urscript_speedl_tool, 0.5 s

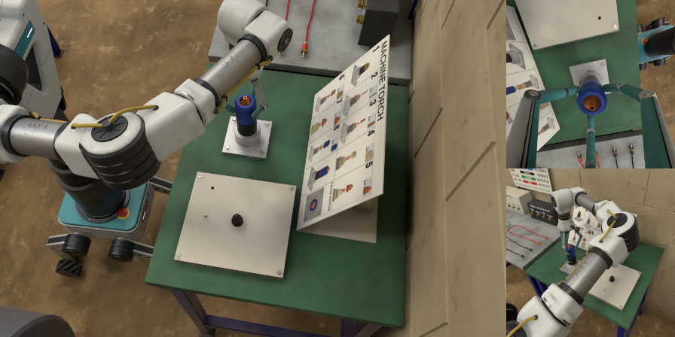R -39 927 680, -1 100 1, -62 -1 79, 48, tips 0 -29 199, 29 15 199, -25 15 199. Camera 1912, -2 88 48, 100 2 0

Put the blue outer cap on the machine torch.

speedl(in_tool([0.002, 0.000, 0.001, 0.00, -0.01, 1.32]), a=5)
rq_move(184)
set_thumb([0.001, -0.033, 0.006])
set_index([0.047, 0.022, 0.012])
set_middle([-0.045, 0.029, 0.014])
